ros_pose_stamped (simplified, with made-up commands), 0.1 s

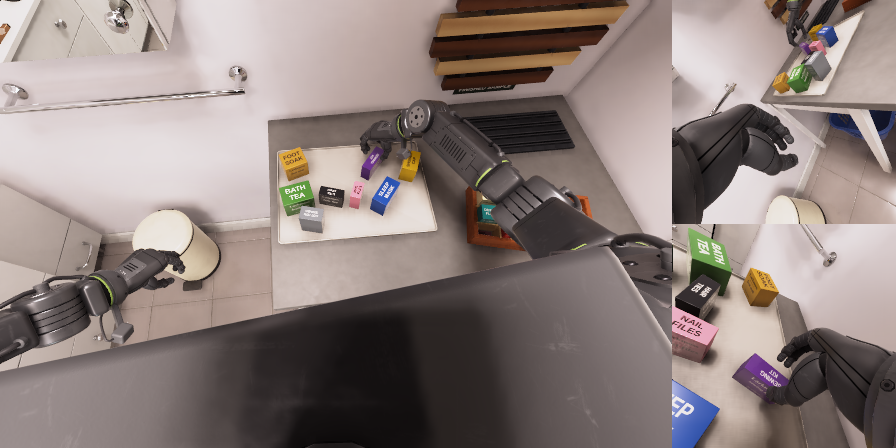R 578 -215 80, 0 0 -100, 70 72 0, 35, tips 12 16 104, 20 63 105, 6 63 105, -8 34 56, -18 33 50. L 323 284 140, 8 -6 -99, -78 61 -10, 12, tips 13 -26 105, 20 -52 105, 6 -51 105, -9 -34 56, -18 -33 50. Base. Head -12 66. Camera 111 -11 729, 40 -8 -91, -20 -98 0
right_pose: {position: {x: 0.5784, y: -0.2153, z: 0.0805}, orientation: {x: 0.376, y: 0.927, z: 0.000, w: 0.001}}
right_gripper: {position: 0.0353}
right_thumb: {thumb_x: 0.0120, thumb_y: 0.0155, thumb_z: 0.1043}
right_index: {index_x: 0.0199, index_y: 0.0635, index_z: 0.1052}
right_middle: {middle_x: 0.0056, middle_y: 0.0634, middle_z: 0.1052}
right_ring: {ring_x: -0.0084, ring_y: 0.0338, ring_z: 0.0556}
right_little: {little_x: -0.0181, little_y: 0.0327, little_z: 0.0499}
left_pose: {position: {x: 0.3232, y: 0.2839, z: 0.1404}, orientation: {x: -0.437, y: 0.898, z: -0.046, w: 0.024}}
left_gripper: {position: 0.0124}
left_thumb: {thumb_x: 0.0125, thumb_y: -0.0265, thumb_z: 0.1045}
left_index: {index_x: 0.0201, index_y: -0.0518, index_z: 0.1048}
left_middle: {middle_x: 0.0057, middle_y: -0.0512, middle_z: 0.1051}
left_ring: {ring_x: -0.0086, ring_y: -0.0337, ring_z: 0.0556}
left_little: {little_x: -0.0183, little_y: -0.0330, little_z: 0.0500}
base: {forward: 0.0000, left: 0.0000, turn_left: 0.000}
head: {pan: -0.202, tilt: 1.151}

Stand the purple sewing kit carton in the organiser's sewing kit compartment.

right_pose: {position: {x: 0.5783, y: -0.2156, z: 0.0748}, orientation: {x: 0.376, y: 0.927, z: 0.000, w: 0.001}}
right_gripper: {position: 0.0354}
right_thumb: {thumb_x: 0.0121, thumb_y: 0.0155, thumb_z: 0.1044}
right_index: {index_x: 0.0198, index_y: 0.0628, index_z: 0.1051}
right_middle: {middle_x: 0.0056, middle_y: 0.0631, middle_z: 0.1051}
right_ring: {ring_x: -0.0085, ring_y: 0.0339, ring_z: 0.0551}
right_little: {little_x: -0.0179, little_y: 0.0327, little_z: 0.0499}
left_pose: {position: {x: 0.3231, y: 0.2839, z: 0.1404}, orientation: {x: -0.437, y: 0.898, z: -0.046, w: 0.024}}
left_gripper: {position: 0.0121}
left_thumb: {thumb_x: 0.0126, thumb_y: -0.0263, thumb_z: 0.1041}
left_middle: {middle_x: 0.0057, middle_y: -0.0508, middle_z: 0.1044}
left_ring: {ring_x: -0.0086, ring_y: -0.0337, ring_z: 0.0557}
left_little: {little_x: -0.0181, little_y: -0.0331, little_z: 0.0501}
base: {forward: 0.0000, left: -0.0001, turn_left: 0.000}
head: {pan: -0.202, tilt: 1.150}
